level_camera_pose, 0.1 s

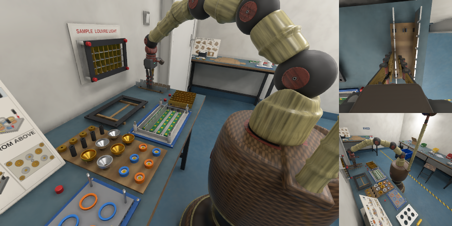R -106 369 1019, 0 100 0, 39 0 92, 13. Base. Camera 412, 4 50 86, 100 -7 0
R473592505500600500539500592013 B500500500

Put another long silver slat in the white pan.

R473592505500600500539500592000
